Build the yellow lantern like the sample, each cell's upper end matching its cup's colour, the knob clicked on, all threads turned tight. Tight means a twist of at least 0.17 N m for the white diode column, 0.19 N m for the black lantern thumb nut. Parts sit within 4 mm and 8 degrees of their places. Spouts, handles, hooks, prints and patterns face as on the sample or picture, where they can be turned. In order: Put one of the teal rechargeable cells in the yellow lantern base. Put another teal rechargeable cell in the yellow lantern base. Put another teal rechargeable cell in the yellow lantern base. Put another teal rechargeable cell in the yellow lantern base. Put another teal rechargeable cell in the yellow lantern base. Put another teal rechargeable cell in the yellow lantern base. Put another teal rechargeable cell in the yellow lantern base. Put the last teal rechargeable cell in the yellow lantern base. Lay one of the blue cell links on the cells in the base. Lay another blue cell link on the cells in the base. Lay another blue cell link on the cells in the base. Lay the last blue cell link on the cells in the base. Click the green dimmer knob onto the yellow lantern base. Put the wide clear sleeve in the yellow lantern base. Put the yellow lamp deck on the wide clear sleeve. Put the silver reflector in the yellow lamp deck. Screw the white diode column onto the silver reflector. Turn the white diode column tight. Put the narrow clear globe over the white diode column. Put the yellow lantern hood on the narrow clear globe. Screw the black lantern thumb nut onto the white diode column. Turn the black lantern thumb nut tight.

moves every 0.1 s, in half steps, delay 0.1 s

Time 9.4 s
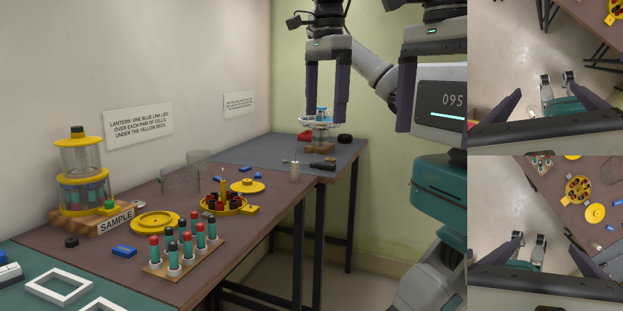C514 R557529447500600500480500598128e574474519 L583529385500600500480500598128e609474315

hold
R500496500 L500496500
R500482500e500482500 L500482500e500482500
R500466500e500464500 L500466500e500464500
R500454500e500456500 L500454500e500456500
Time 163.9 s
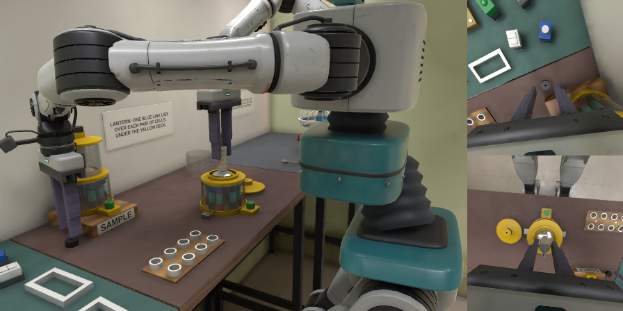C514 R497556469500600500452500412034e545450512 L416583422500600500430500571047e460499364

R502500499500394500500
R502500499500394500500e494528526
R500500500499394498500
R500500500499394498500
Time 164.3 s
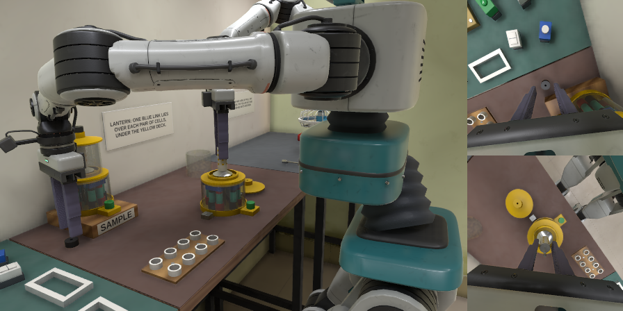C514 R497556469500600500531500405034e544457519 L416583422500600500430500571047e460499364

R498502501500394500500e497526518
R500502500500394500500
R502500499500394500500
R500498500500394500500
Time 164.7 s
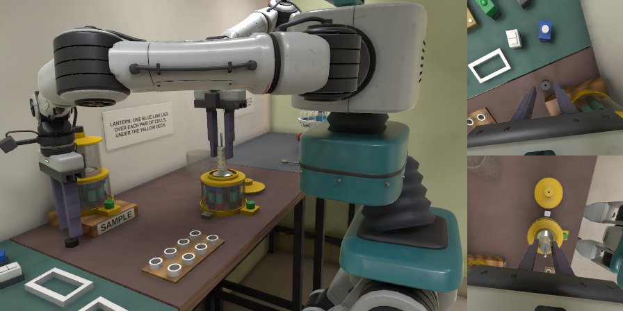C514 R497556469500600500590500457034e542463523 L416583422500600500430500571047e460499364

R500500500500394500500e495522512
R500500500500394500500
R500500500500394500500
R500502500500394500500e496522509
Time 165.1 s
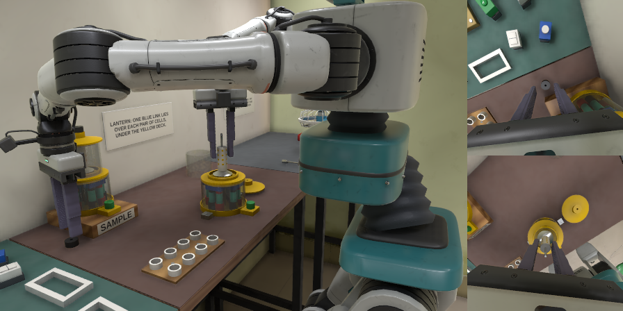C514 R497556469500600500593500536034e541469527 L416583422500600500430500571047e460499364

R500502500500394500500
R500500500500394500500
R500500500500394500500e499516505
R500500500502400499486
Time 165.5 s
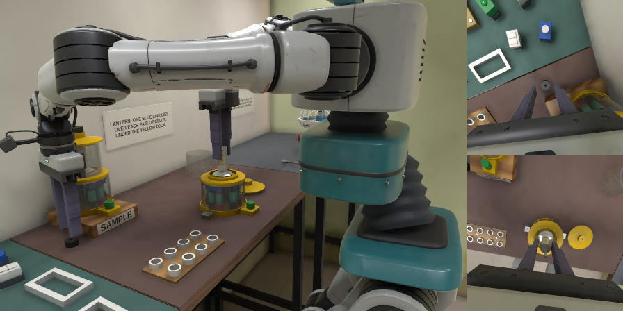C514 R497556469500600500538501593034e541474529 L416583422500600500430500571047e460499364

R500498500500434500500
R500500500500472500500
hold
hold
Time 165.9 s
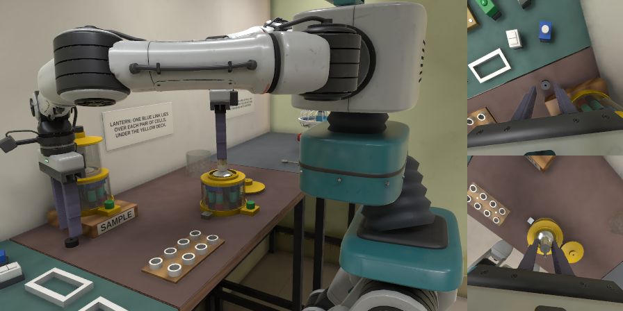C514 R497556469500600500497500600026e540476530 L416583422500600500430500571047e460499364

hold
hold
R500500500500500500496
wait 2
R500500500500546500500
R500500500500592500500
R500500500500608500500e502478492
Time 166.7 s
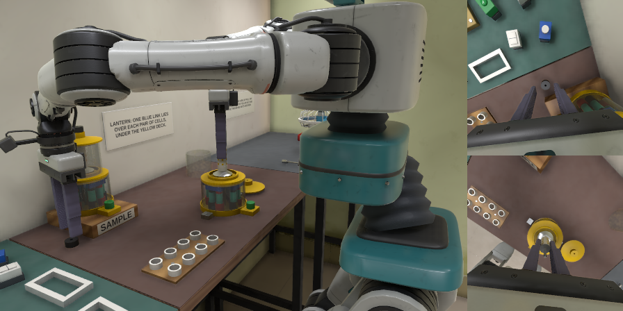C514 R497556469500600500512500599023e540476529 L416583422500600500430500571047e460499364

R500500500500608500500
R499500498500608500500
R499500498500608500500e503476489
R499500498500610500500
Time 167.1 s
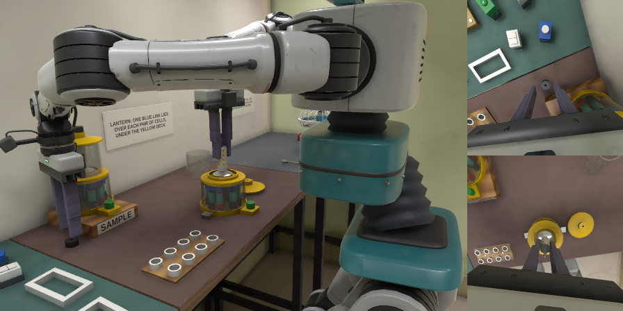C514 R497556469500600500581500559023e541472528 L416583422500600500430500571047e460499364

R499500498500610500500
R499500498500608500500e505470485
R499500498500608500500
R499500498500608500500
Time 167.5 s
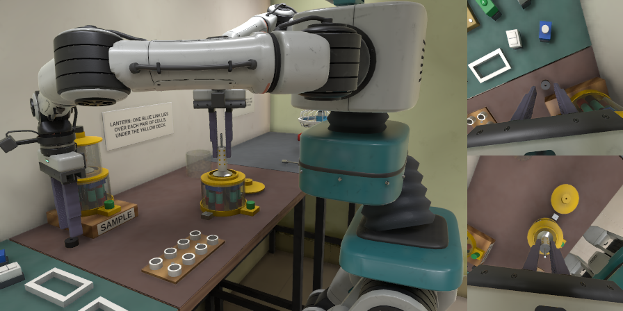C514 R497556469500600500598500480023e542466525 L416583422500600500430500571047e460499364

R499500498500608500500
R499500498500610500500
R497500499500604500500e505470476
R497500499500578500500
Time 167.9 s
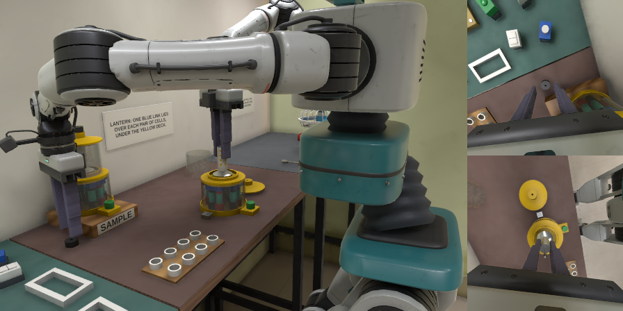C514 R497556469500600500551500414023e543460522 L416583422500600500430500571047e460499364

R497500499500550500500
R497500499500538500500
R497500499500536500500
R497500499500536500500
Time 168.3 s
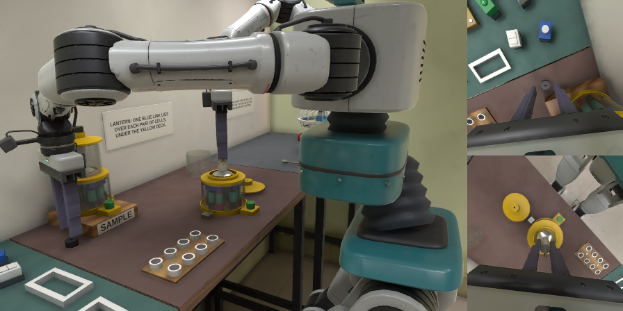C514 R497556469500600500507500400023e544456518 L416583422500600500430500571047e460499364

R497500499500540500500
R497500499500566500500
R497500499500594500500e505470469
R497500499500606500500
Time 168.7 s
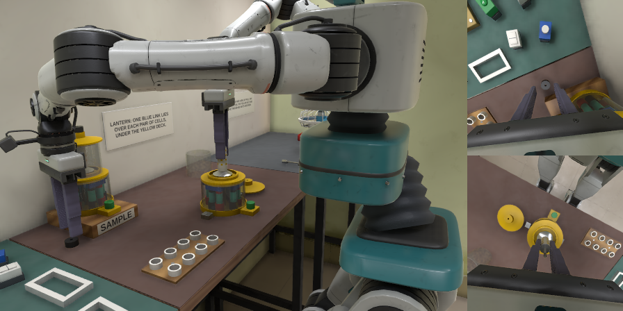C514 R497556469500600500469500405023e544453516 L416583422500600500430500571047e460499364

R497500499500608500500
R497500499500608500500
R498500501500608500500
R498500501500608500500
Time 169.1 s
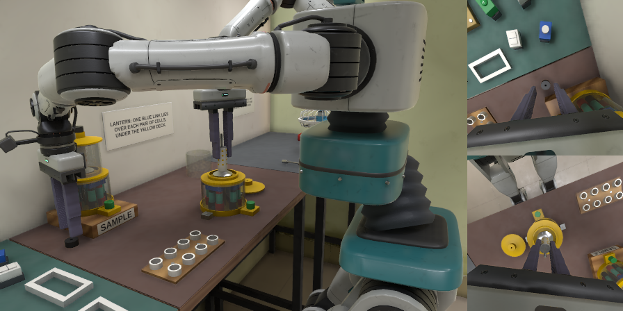C514 R497556469500600500409500457023e546446507 L416583422500600500430500571047e460499364

R498500501500608500500
R498500501500610500500
R498500501500602500500
R498500501500562500500
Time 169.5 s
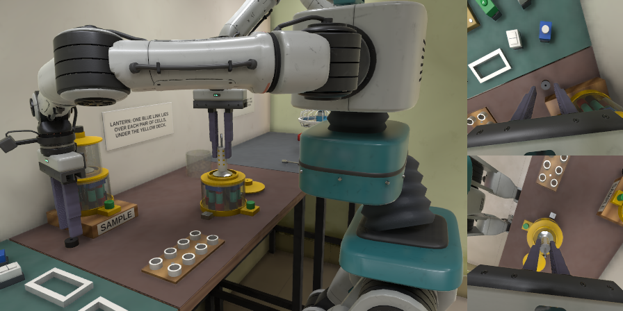C514 R497557469500600500408500539023e548441497 L416583422500600500430500571047e460499364

R498500501500520500500
hold
hold
R498500501500492500511
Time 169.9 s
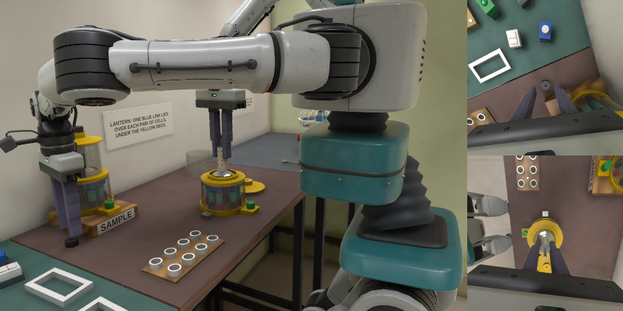C514 R497557469500600500422500563023e548439493 L416583422500600500430500571047e460499364

R498500501500478500500
R498500501500442500500
R498500501500408500500
R500500500500394500500
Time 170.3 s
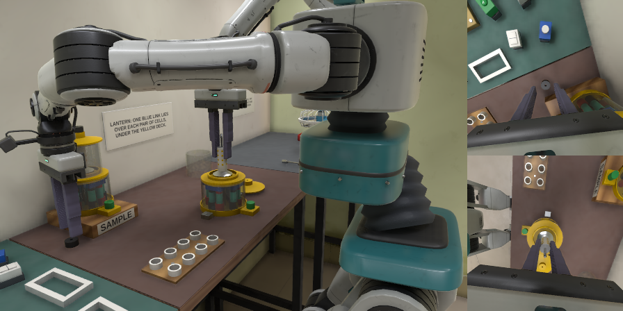C514 R497556469500600500411500545033e548440496 L416583422500600500430500571047e460499364

R502500499500392500500
R502500499500392500500
R500500500500392500500
R500500500500392500500
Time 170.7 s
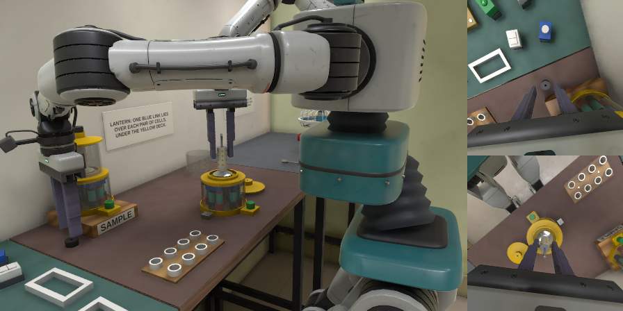C514 R497556469500600500406500465034e546446507 L416583422500600500430500571047e460499364

R500500500500394500500
R500500500500394500500
R500500500500392500500e494528526
R500500500500392500500
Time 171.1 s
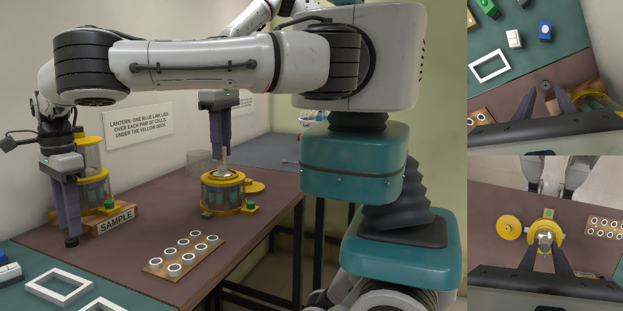C514 R497556469500600500462500408034e544453515 L416583422500600500430500571047e460499364

R500500500500394500500
R500502500500394500500
R500502500500392500500e495526519
R502500499500392500500
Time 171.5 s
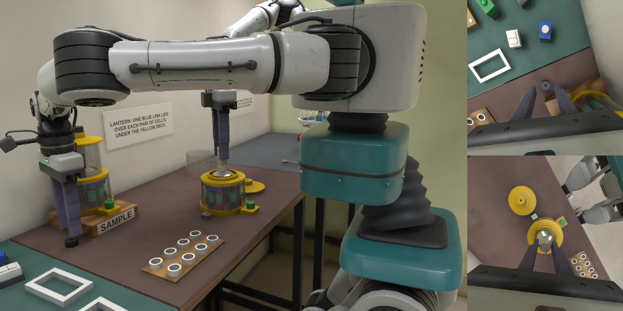C514 R497556469500600500542500409034e543460521 L416583422500600500430500571047e460499364

R502500499500394500500
R500500500500394500500
R500500500500392500500e496524514
R500500500499392498500
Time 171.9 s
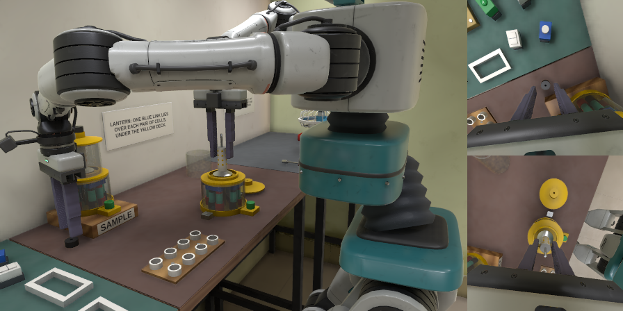C514 R497556469499600500595501469034e542466525 L416583422500600500430500571047e460499364

R500500500499394498500
R500502500500394500500e496520509
R500502500500392500500
R500500500500392500500
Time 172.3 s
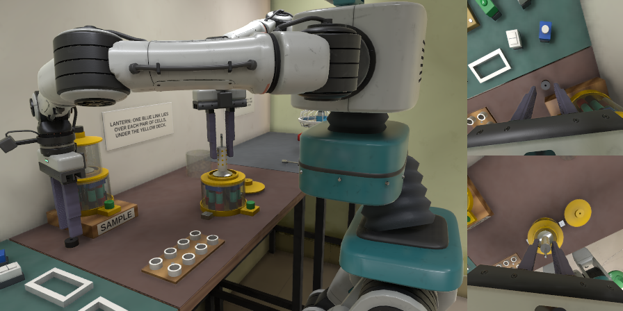C514 R497556469500600500588500548034e541471528 L415583422500600500430500571047e460499364

R500500500500392500500
R500500500500392500500e498514504
R500500500500400500486
R500500500500436500500
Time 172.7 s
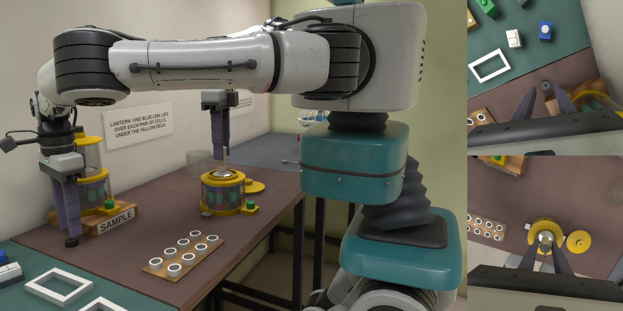C514 R497556469500600500524500597034e540476529 L416583422500600500430500571047e460499364

R500500500500472500500
hold
hold
hold
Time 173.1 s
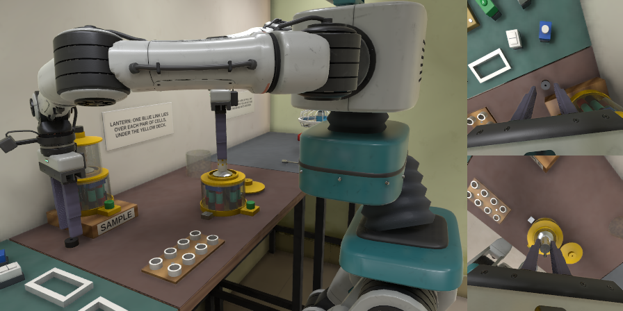C514 R497556469500600500493500600024e540477530 L416583422500600500430500571047e460499364

hold
R500500500500500500496
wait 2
R500500500500546500500
R500500500500592500500
R500500500500608500500e501478490
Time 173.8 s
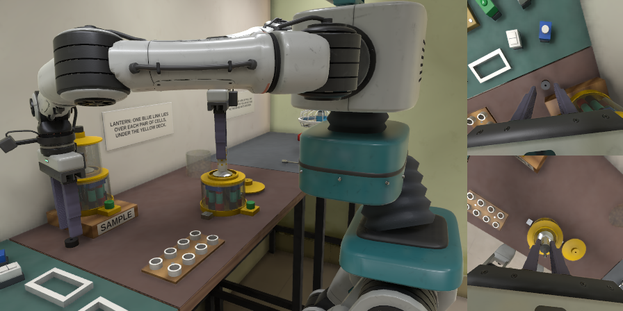C514 R497556469500600500518500598023e540477530 L416583422500600500430500571047e460499364

R500500500500608500500
R500500500500608500500
R499500498500608500500e503476489
R499500498500610500500
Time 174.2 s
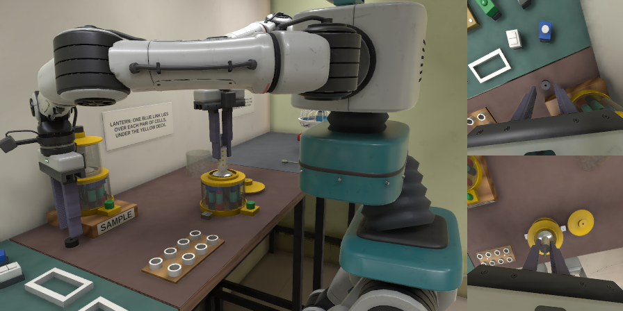C514 R497556469500600500584500554023e541473528 L416583422500600500430500571047e460499364

R499500498500604500500
R499500498500578500500
R499500498500550500500
R499500498500538500500
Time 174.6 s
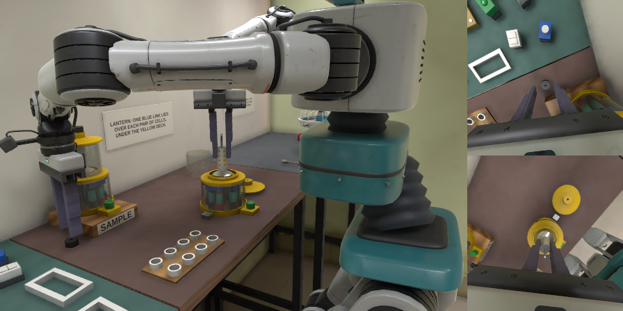C514 R497556469500600500599500489023e542468526 L416583422500600500430500571047e460499364

R499500498500536500500
R499500498500536500500e500486488
R499500498500540500500
R499500498500566500500
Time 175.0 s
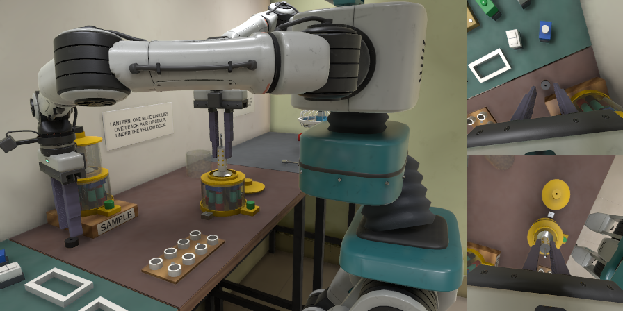C514 R497556469500600500592500462023e542466525 L416583422500600500430500571047e460499364

R499500498500594500500
R499500498500606500500
R497500499500608500500e502468476
R497500499500608500500
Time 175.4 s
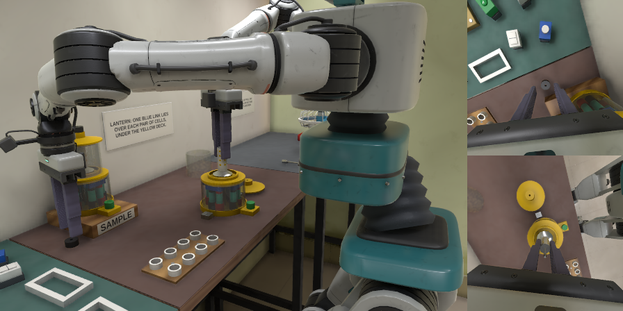C514 R497557469500600500545500411023e543461522 L416583422500600500430500571047e460499364

R497500499500604500500
R497500499500578500500
R497500499500550500500
R497500499500538500500
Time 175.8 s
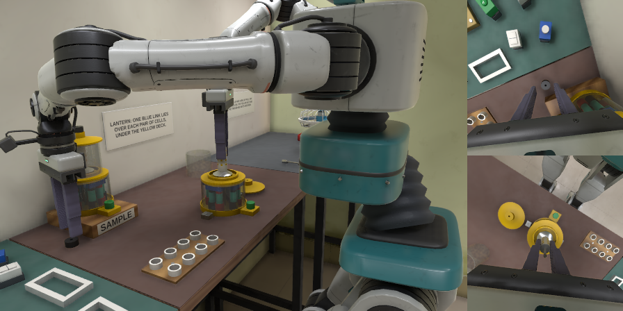C514 R497557469500600500480500402023e544455518 L416583422500600500430500571047e460499364

R497500499500536500500
R497500499500536500500
R497500499500540500500e503486482
R497500499500566500500
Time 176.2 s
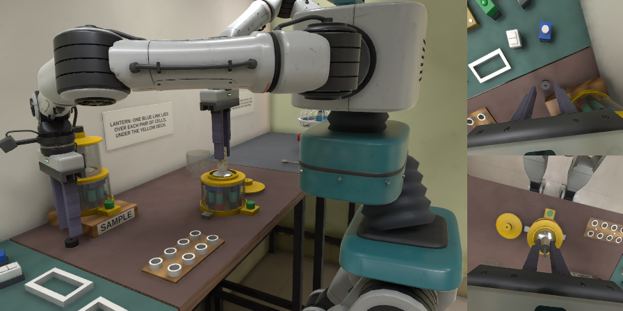C514 R497557469500600500453500412023e544453515 L416583422500600500430500571047e460499364

R497500499500594500500
R497500499500606500500
R498500501500608500500
R498500501500608500500
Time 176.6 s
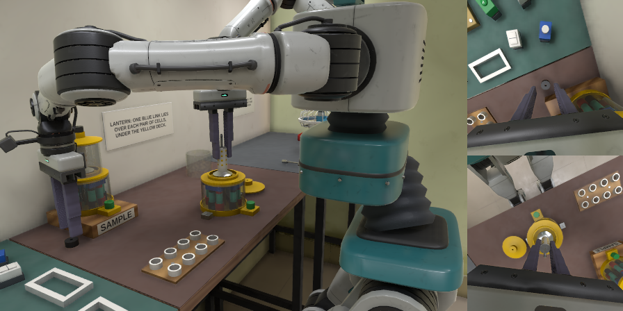C514 R497557469500600500407500463023e546447509 L416583422500600500430500571047e460499364

R498500501500608500500
R498500501500608500500
R498500501500602500500
R498500501500564500500
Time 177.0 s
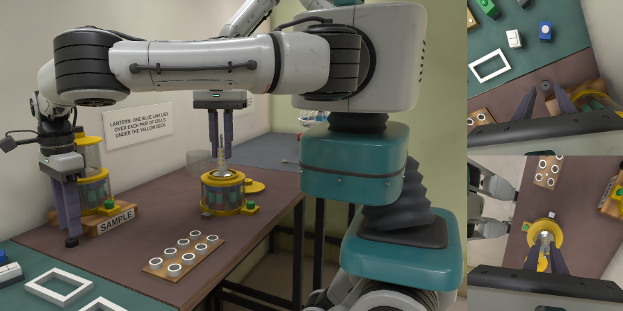C514 R497557469500600500410500543023e547442498 L416583422500600500430500571047e460499364

hold
hold
hold
R498500501500492500511
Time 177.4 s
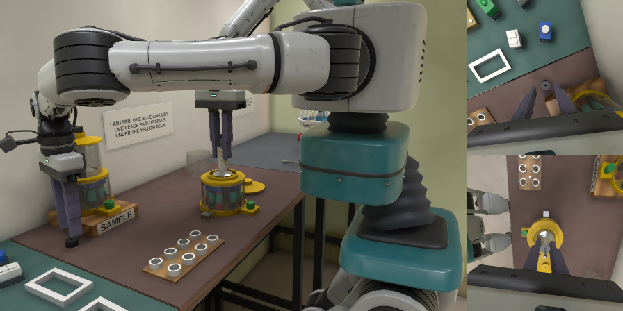C514 R497557469500600500420500559023e548440495 L416583422500600500430500571047e460499364

R498498501500478500500
R498498501500446500500
R500500500500416500500
R502500499498404501500
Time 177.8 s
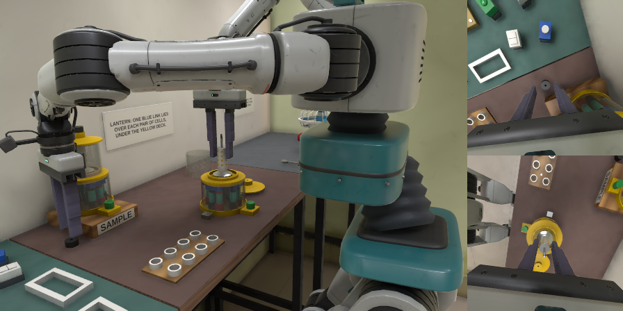C514 R497556469500600500406500534034e548441497 L416583422500600500430500571047e460499364

R502500499500402500500
R500500500500402500500
R500500500500404500500
R500502500500404500500
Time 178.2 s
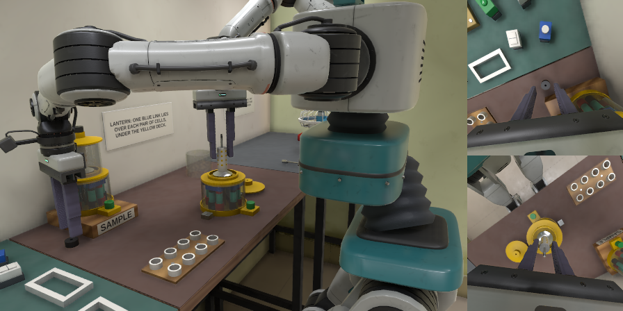C514 R497556469500600500408500461034e546446507 L415583422500600500430500571047e460499364

R500502500500404500500
R500500500500404500500e493524527
R500500500500402500500
R500500500500402500500
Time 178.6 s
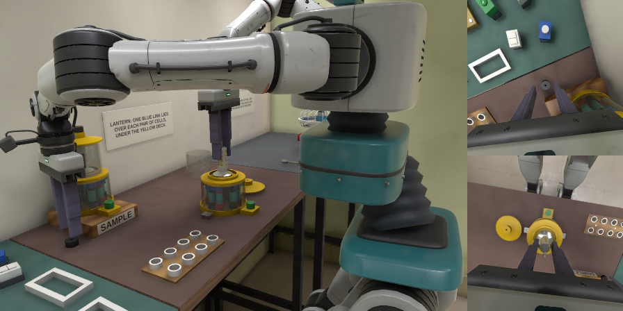C514 R497556469500600500459500409034e544452515 L415583422500600500430500571047e460499364

R500500500500404500500
R500500500500404500500
R502500499500404500500e497524518
R500500500500404500500
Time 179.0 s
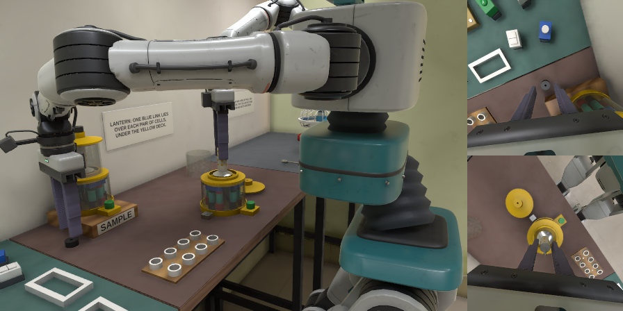C514 R497556469500600500531500405034e543459520 L416583422500600500430500571047e460499364

R500500500500408500486
R500500500500440500500
R500500500500474500500
hold
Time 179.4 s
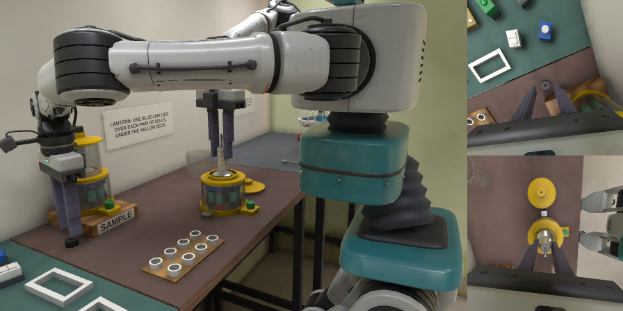C514 R497556469500600500576500435034e542464524 L416583422500600500430500571047e460499364

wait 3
R500500500500500500496
hold
hold
R500500500500542500500e502486492
R500500500500584500500
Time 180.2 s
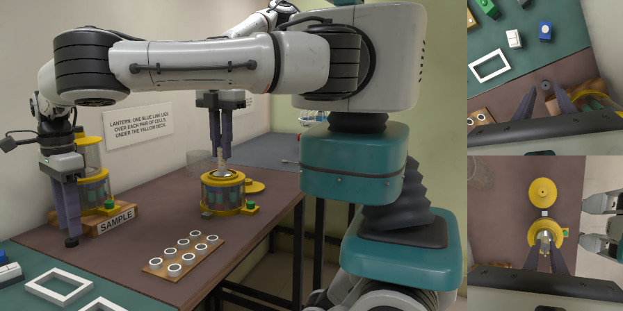C514 R497556469500600500577500437023e542464524 L416583422500600500430500571047e460499364

R500500500500598500500
R500500500500600500500e506470478
R500500500500600500500
R500500500500594500500
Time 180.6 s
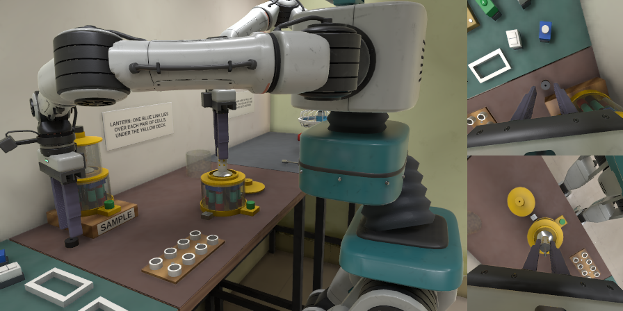C514 R497556469500600500518500402023e543458520 L416583422500600500430500571047e460499364

R500500500500570500500
R500500500500546500500
R500500500500536500500
R500500500500534500500
